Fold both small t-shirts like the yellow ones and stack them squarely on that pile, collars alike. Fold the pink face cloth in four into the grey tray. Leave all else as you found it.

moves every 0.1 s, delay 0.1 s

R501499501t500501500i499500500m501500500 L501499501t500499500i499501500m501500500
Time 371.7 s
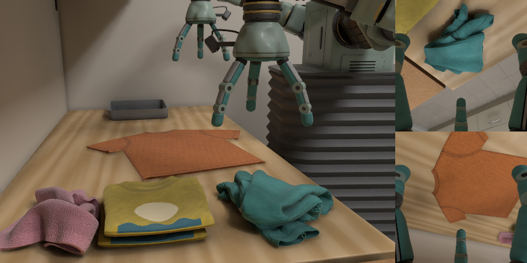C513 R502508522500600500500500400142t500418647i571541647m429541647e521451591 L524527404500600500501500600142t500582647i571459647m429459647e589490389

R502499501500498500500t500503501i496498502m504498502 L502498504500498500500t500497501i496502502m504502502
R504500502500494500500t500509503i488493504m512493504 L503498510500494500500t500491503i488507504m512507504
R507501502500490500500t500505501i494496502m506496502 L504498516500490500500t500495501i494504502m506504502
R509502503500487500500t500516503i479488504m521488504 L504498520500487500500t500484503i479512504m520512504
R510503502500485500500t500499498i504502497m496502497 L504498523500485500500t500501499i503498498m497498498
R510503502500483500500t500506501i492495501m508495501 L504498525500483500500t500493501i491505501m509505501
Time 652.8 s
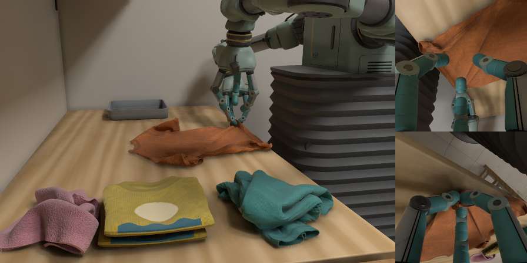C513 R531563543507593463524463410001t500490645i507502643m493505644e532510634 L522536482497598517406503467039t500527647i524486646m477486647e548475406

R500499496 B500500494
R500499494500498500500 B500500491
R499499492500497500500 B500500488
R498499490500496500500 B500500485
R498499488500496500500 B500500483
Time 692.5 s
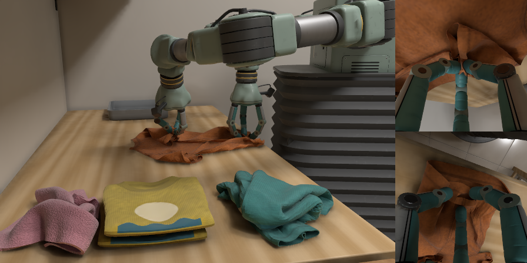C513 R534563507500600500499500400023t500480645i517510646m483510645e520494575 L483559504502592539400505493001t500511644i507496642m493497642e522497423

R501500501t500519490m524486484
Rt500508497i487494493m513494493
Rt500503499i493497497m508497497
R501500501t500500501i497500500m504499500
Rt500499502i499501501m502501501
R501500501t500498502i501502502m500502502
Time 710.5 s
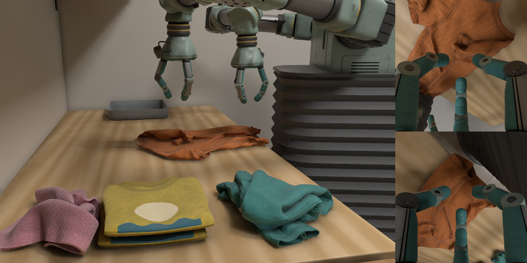C513 R538539525505600501543499409036t500474647i522513646m478513646e521479592 L487532496499600505400499500039t500527647i524486647m476486647e520469430

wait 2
B500500501
B500500510
B500500527
B500500545
B500500558
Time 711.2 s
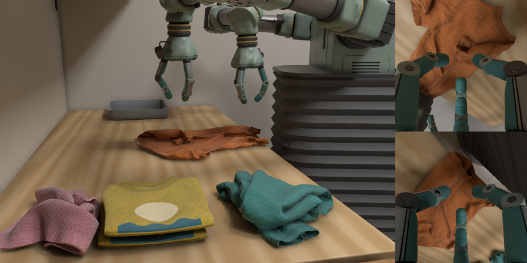C513 R538539523505600501545499411036t500474647i522513646m478513646e519479589 L488532492499600505400499497039t500527647i524486647m476486647e523469427

B500500564
B500500563
L501498501 B500500554
B500500539
R500499502 B500500520
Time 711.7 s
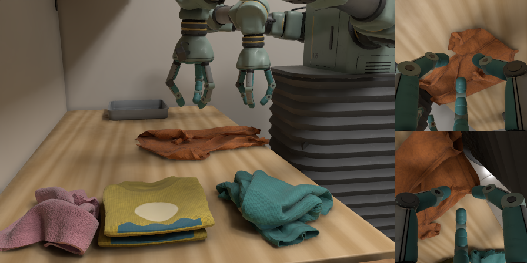C513 R539539506505600503563499422036t500474647i522513646m478513646e507479568 L497532465498600505403499476039t500527647i524486647m476486647e545469410

hold
hold
hold
hold
hold
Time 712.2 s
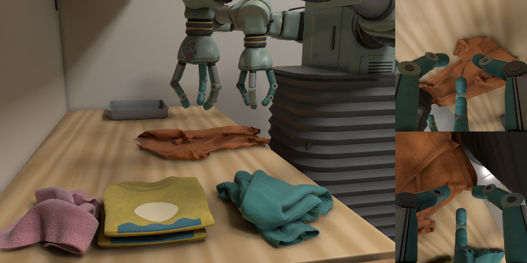C513 R540539504505600503565499424036t500474647i522513646m478513646e506479564 L499532462498600504404499473039t500527647i524486647m476486647e548469408

R502502500 L500504503500498500500
R503506499 L499509505499497500500
R505511497 L498516507499495499500
R506514496499501499500 L498519507499494499500
R508516494 L498522508499492499500
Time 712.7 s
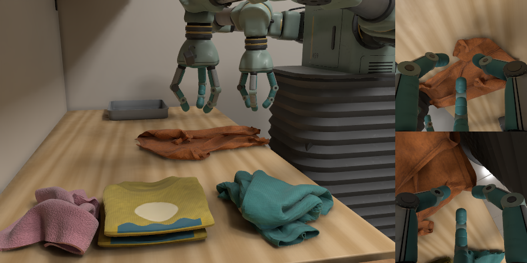C513 R540541503505600503566499424036t500474647i522513646m478513646e506481563 L499534463498600504404499470039t500527647i524486647m476486647e547470409

R508518494 L497525509498491499500i500501500
R509519493 L497526510498491499500
R508519494499501499500 L497527510498491499500
R507517494 L497525509499492500500
R507516495t500501500i499499500m501499500 L497523509499493500500
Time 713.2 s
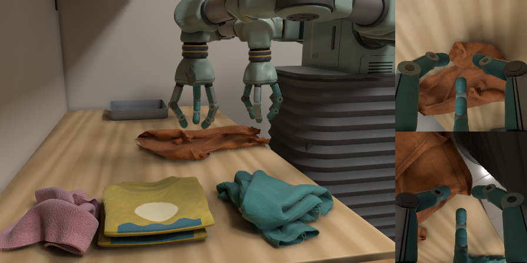C513 R543549500506600502565498424036t500474647i522513646m478513646e506488559 L497545466500600502409500459038t500527647i524487647m476486647e543477412

R506514496i499500500e502519495 L498519507499494500500
R506511496 L499516506499494500500
R504507498 L499510504499496500500
Rt500499500 L500504503
Rm499500500
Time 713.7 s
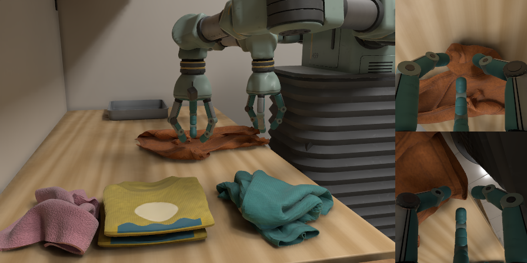C513 R546555498506600501564497423034t500475647i522513646m478512646e507494557 L496554468500600500413500451038t500527647i524487647m476486647e540482415

Ri501500500
hold
hold
R500502500500501499500 L501502501t500499500i499500500m501500500
R500506499 L501505501i498500500m501501500
R499510498 L501510501
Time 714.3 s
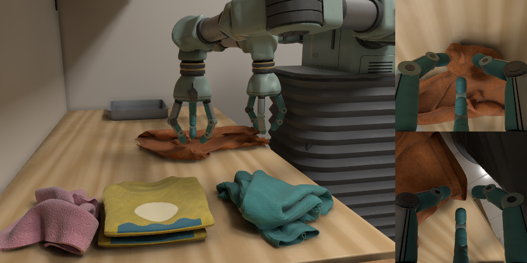C513 R546556497507600501564497423035t500474647i522513646m478512646e507494557 L496555469500600500413500450038t500527647i524487647m477487647e540483415

R499513498 L501512501t500498499i498501499m502501499
R499514498 L501514502t500499500i499501500m501500500
R499515497 L501514502t500498499i498501499m502501499
R499513497 L501513502t500499500i499501500m501500500
R499510498 L501510501
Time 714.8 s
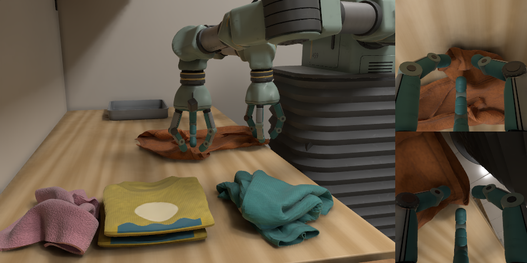C513 R545562496508600502563496423035t500474647i522513646m478512646e507499556 L496560469500600500413500450033t500525646i521488646m478488646e540486416

R499506499 L501506501
hold
R501500501
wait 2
Rt500505499i494497498m506497498 Lt500496499i494503498m505503498
Rt500515494i482490491m518490491 Lt500485494i482510491m518511491
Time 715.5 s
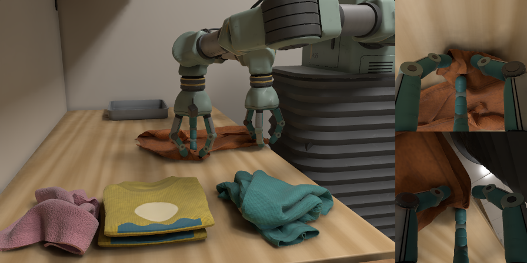C513 R545564495507600501563496423035t500474647i522513646m478512646e508502556 L496563469500600500413500450033t500524646i521488647m479487647e540488416

Rt500524488i472484482m529484482 Lt500477488i472516482m528517482
Rt500522489i474485483m526485483 Lt500479489i475514483m525515483
Rt500515492m518490488 Lt500486493i482510488m518510488
Rt500513493i483491490m518491489 Lt500488494i483509489m517509489
Rt500514492i482491488m519490487 Lt500486492i481510487m519510487
Rt500516491i481490487m520489486 Lt500484492i480511486m520511486
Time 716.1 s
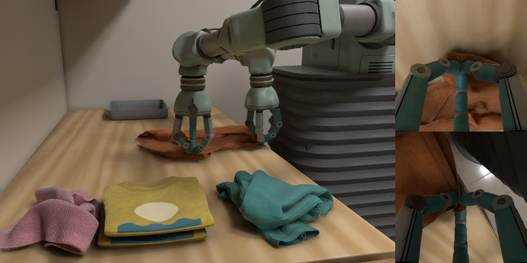C513 R544564495507600501563496423002t500489642i507503640m492503640e508502556 L496563469500600500413500450002t500510642i507497641m492497641e540488416

Lt500484491i479511485
Rm521489486 Lm521511485
Rt500517490i480489486m521489485 Lt500483490i478512484m522512484
hold
Ri479489485m522489484 Li478512483
Rt500518490 Lt500482489
Rt500518489i479489484 Lm523512483
Rm523488483
Rt500518489
Li477512483
Li477512482
hold
Lt500481489m523512482
Ri478488483
hold
Lt500481488i476513482
Rt500519488
Li476513481
L500497501
R502497501 L499492501
R502496501 L497487501
R503494501 L496483502
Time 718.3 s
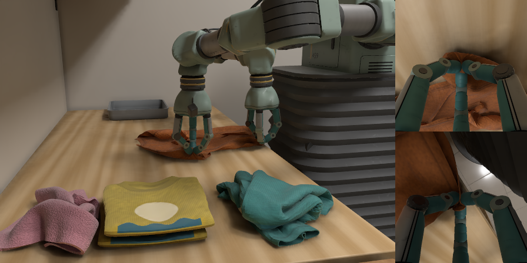C513 R545564495507600501563496423002t500489643i507503642m492503642e508502556 L496562469500600500413500450001t500510643i507496642m492496642e540488416

R503494501 L495481503
R504493501 L494479503
R504493502 L493478505500501500500
R503492502 L492477507500503500500
R503492503 L492478510500504500500
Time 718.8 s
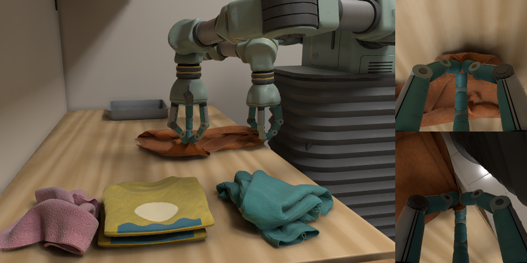C513 R546562495507600501564496423002t500489643i507503642m492503642e508500555 L493555470500600500413500451001t500510643i507496642m492496642e539483417

R503493504 L492480513500504500500
R503493505 L493481515500504500500
R503494505 L493484516500504500500
R502494505e499502505 L494486517500504500500
R502495504e499503505 L494488516500503500500
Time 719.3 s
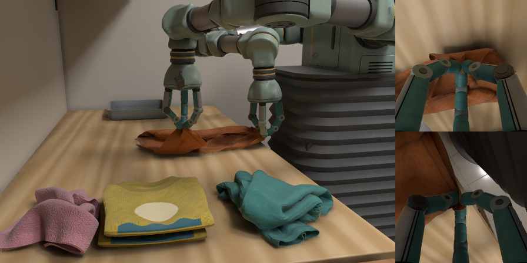C513 R547560497507600501563496423002t500489643i507503642m492503642e507497556 L490547475500600500410500456001t500510643i507496642m492496642e536478422

R501496504e499502505 L496490514500502500500
hold
hold
hold
hold
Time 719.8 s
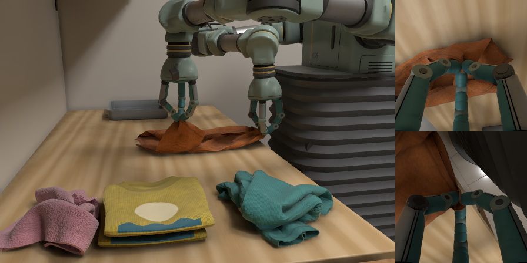C513 R547558498507600501563496423002t500489643i507503642m492503642e507497557 L488544479500600500409500458001t500510643i507496642m492496642e534476427

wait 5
R502498501499500500500 L500496504499501500500
R503498502 L499493507
R503498503498500500500 L498491510
R503498504 L498491511499501500500
R503497504498500500500 L498491512498502500500
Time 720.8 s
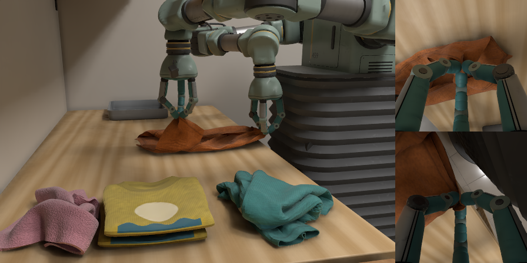C513 R547558498507600500563495423002t500489643i507503642m492503642e507497557 L488542481500600500409500459001t500510643i507496642m492496642e533475428

R503497504 L498491512
R503498504498500500500 L498492513498502500500
R502498504 L498493514498502500500
R503498505498500500500 L497494515498502500500
R503498505498499500500 L497495516497502499500
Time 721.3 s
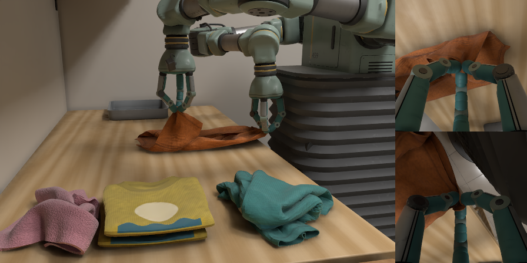C513 R548558500507600498563494423002t500490643i507503642m492503642e507498559 L486540486500600497408499462001t500510643i507496642m492496642e531473434

R503499506497500500500 L496497517496502499500
R502499506497500500500 L496499519495502499500
R502500507496500499500 L496502520494503499500
R502500507496500499500 L496505521494503499500
R502501508496500499500 L496507521493503498500
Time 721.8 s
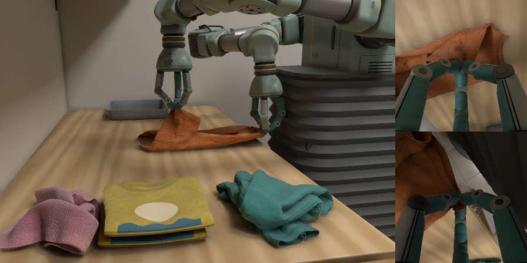C513 R549558502508599493564490424002t500490643i507503642m492503642e506499563 L484539494502600490406498465001t500510643i507496642m492496642e528471444

R501501508496500500500 L496509522493503498500
R501502507496500500500 L496510521493503499500
R501502507496500499500 L496510521493503499500
R501502506496500499500 L496510519493503499500
R501501506497500499500 L497510518494503498500
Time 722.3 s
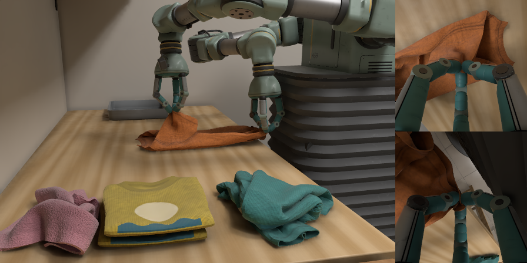C513 R549559505509599487564485424002t500490643i507503642m492503642e506503569 L482544502504598480405497469001t500510643i507496642m492496642e525472459

R501501506497500499500 L497510517494502499500
R501501505497500499500 L498509516494502499500
R501502505496500500500 L498509515494502499500
R501502504497500500500 L498509513495502499500
R500502504497501500500 L498510512495501499500
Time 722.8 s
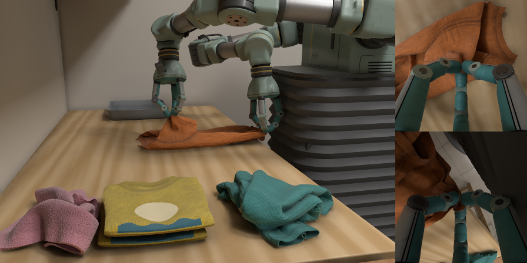C513 R549560507510598482563480425002t500490643i507503642m492503642e507507575 L481548509505596471404497473001t500510643i507496642m492496642e524475474

R500501503497500499500 L498509511496501499500
R501501503 L499508510496501499500
R501501503498500500500 L500507509496501499500
R501501502498500500500 L500507508496501499500
R500500501 L500507507
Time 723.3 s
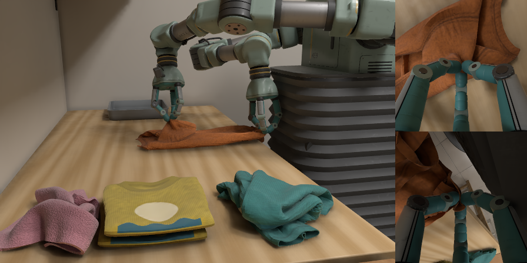C513 R549561508510597479563477426002t500490643i507503642m492503642e508510580 L480552514506594465403497474001t500510643i507496642m492496642e525480485

L500504505498501500500
R501499500499500500500
hold
hold
hold
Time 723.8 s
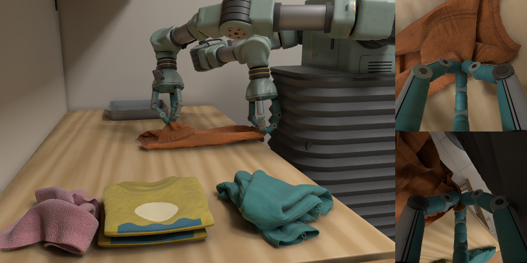C513 R549561509511597477563476426002t500490643i507503642m492503642e508511582 L479554515506593463403497475001t500510643i507496642m492496642e527483491

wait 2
R501499499 L503499497
hold
R501499498
hold
L502498499
hold
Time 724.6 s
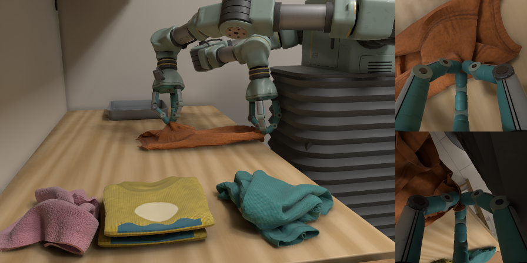C513 R549561508511597477563476426002t500490643i507503642m492503642e508511582 L480554515506593463403497475001t500510643i507496642m492496642e526482490

hold
R503499493501500500500e500503493 L502499498
R504499487502500500500e500502483 L503500498
R504499482503501500500 L503500497
R504498480504501501500 L503500497
R504498480504500501500 L503501497
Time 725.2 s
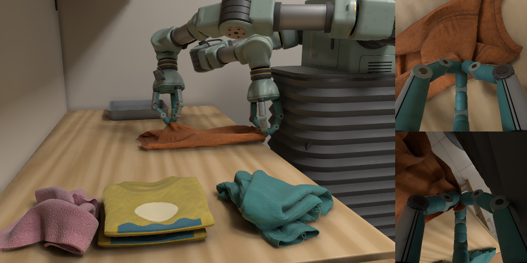C513 R549561505511597479563477426002t500490643i507503642m492503642e508512577 L480555515506593463403496475001t500510643i507496642m492496642e526482489

R504498481504500501500 L503501497
R503498484504500501500 L503502497
R503499487504500501500 L502501497
R502499492501500500500 L502502498
R501499496498500499500 L502502499
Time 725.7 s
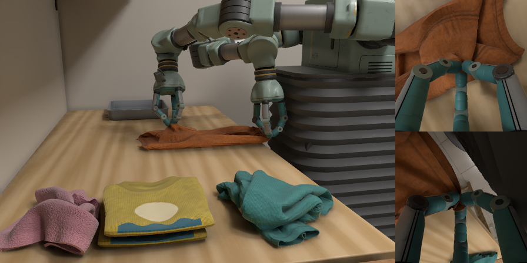C513 R550561498509598485563482424002t500490643i507503642m492503642e507507566 L480556514506593463403497475001t500510643i507496642m492496642e526483488

R500499503492501497500 L502502500
R499499508488501496500 L501502500
R499500511488500496500 L501502501
R499501511489500497500 L501502501
R500502509492500498500 L502502501
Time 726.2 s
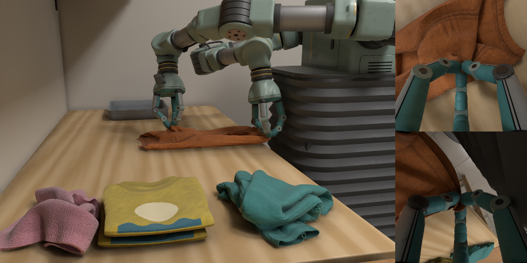C513 R550561499514595473562471427002t500490643i507503642m492503642e509514574 L480557514506593463403497475001t500510643i507496642m492496642e526484488

R500504507494501499500e508520524 L502502500
R500505505496500499500e508518519 L502502500
R500505505497500500500e508517516 L501501500
R500503503498500500500e505510512 L501500500
R501501502
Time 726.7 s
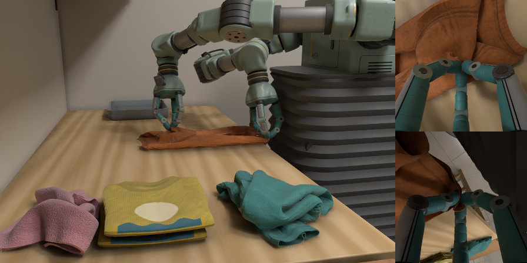C513 R549563502515593465561464429002t500490643i507503642m492503642e512521584 L480558514506593463403496475001t500510643i507496642m492496642e526485489

hold
hold
R501499499
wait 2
L502499500
Rt500516490i481490486m521489485 Lt500486492i482510488m518510488
Rt500514492i483491489m519490488 Lt500490495i486508492m514507492
Rt500512493i485492490m516492489 Lt500492496i488506493m512506493
R501498500t500504498i494498497m507497497 Lt500498499i497501498m504501498
Rt500495502i506505503m495504503 L502499500t500507501i506496502m494496502
Rt500491503i510507505m491507504 Lt500510502i510494503m491494503
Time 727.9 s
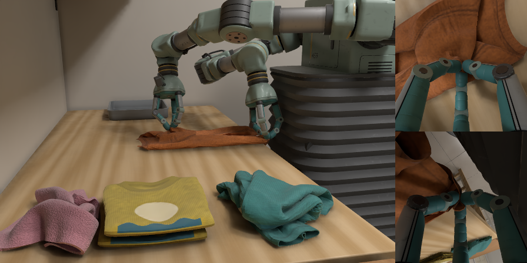C513 R549563503515592465561463430003t500488644i508503642m492503643e512522585 L480559515506593463403497475003t500511644i508496643m492496643e526485490

Rt500491503i511508505m489508504 Lt500510503i511493504m489493504
R501499499i507504502m493505502 Lt500505501i506496502m494496502
Rt500498500m497502501
Ri500500499 Lt500499500
Rt500495500i502501500m498501500 Lt500502500i502499500m498499500
hold
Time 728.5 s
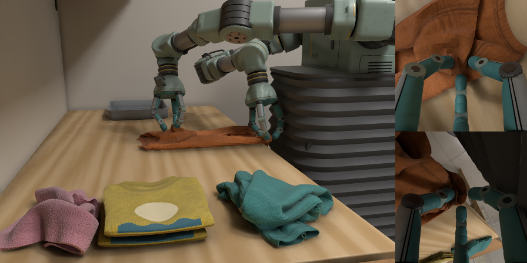C513 R549563503515592465561463430024t500480646i518510646m482511647e512522585 L480559515506593463403497475025t500520646i518490647m482490647e526485490

Rt500495501 Lm498499500
Rt500495501
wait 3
Rt500496502
R500497500 L501497500
R500494500501500500500 L501493502501500500500
R500491500502500500500t500495502i501501500m499500500 L501490503502500500500t500501500i501499500m499499500
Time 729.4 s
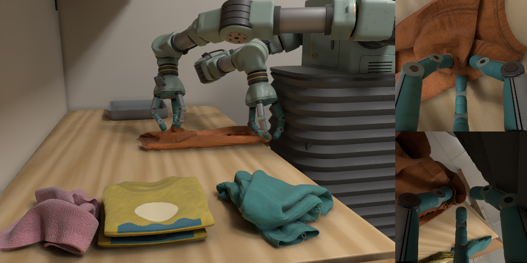C513 R549563503515592465561464430030t500477646i520511647m480512647e512522585 L480559515506593463403497475029t500523646i519489647m480489647e526485490

R501488501t500496501 L501488504503500500500
R501486501503500501500t500498500i501501500 L501487503503500500500t500502500i502499500
R500484502503499501500t500502499m499501500 L501485502504500501500m499500500
R499484503504499501500i501501500m499501500 L501484501504500501500m499500500
R499483505504499501500 L501483499505500501500
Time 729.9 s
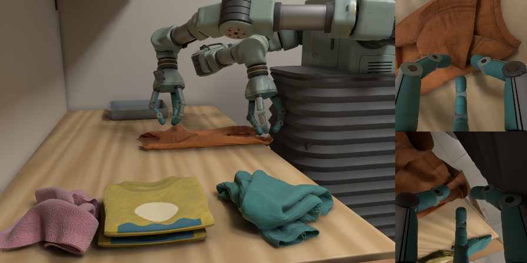C513 R549558504514594468561466429033t500473647i521512647m479512647e510516583 L480554517506594467403497475032t500525646i521488647m479488647e526482489

R498481507504499502500 L503482497506500501500t500501500i501499500m499499500
R497479509505499502500 L505481495508501501500
R494479512506498502500 L510480491510502501500t500501500i501499500m499499500
R492478516506498503500e496473507 L514480487512502502500
R490479520506497503500i501500500m499500500e497473514 L519478482512502502500t500501500i501500500m499500500
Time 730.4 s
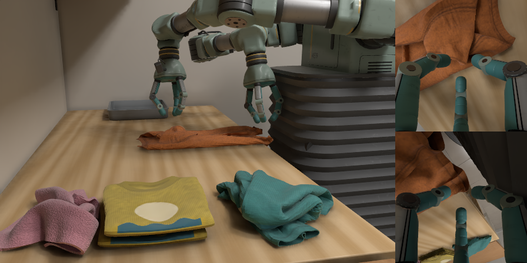C513 R547550508513596475563473428034t500475647i521513647m479512647e506504582 L481547516504597477403499476035t500526646i522487647m478487647e525476480

R489478524506497503500e499474518 L523479478512502502500i501500500m499500500
R487479526506497503500e500472522 L526479475511503502500t500501500
R486480528506498502500 L528481473511503502500m499499500
R486482528506498502500 L530483471510502501500t500501500i501499500
R486483528505498502500 L530484471509502501500
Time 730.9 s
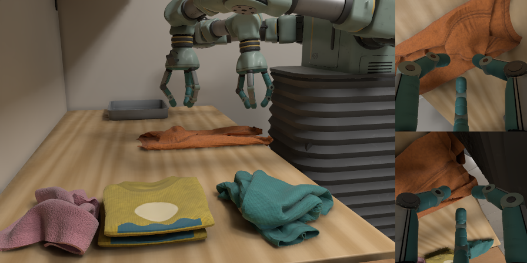C513 R541542519510598484567481428035t500475647i522513647m478513647e506492590 L491539507500600493402499480037t500527646i523487647m477487647e526470454

R486484527505498502500t500499500 L529485472508502501500
R487486526504498502500 L527486473508502501500
R488487525504498502500 L526487474507501501500t500501500m499500500
R488488524504498502500 L525488475507501500500
R491490519 L520491480505501500500
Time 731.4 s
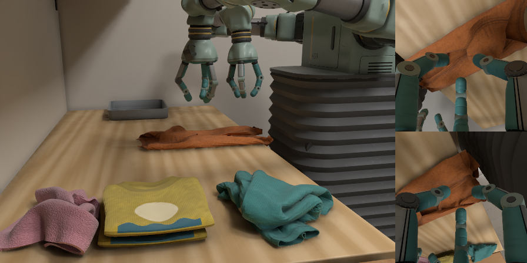C513 R535536530508599490569488429035t500474647i522513647m478513647e509483601 L502533495499600505402500482039t500528646i524486647m476486647e533470431

L513494488
R499497505
L502499499
hold
R501499500
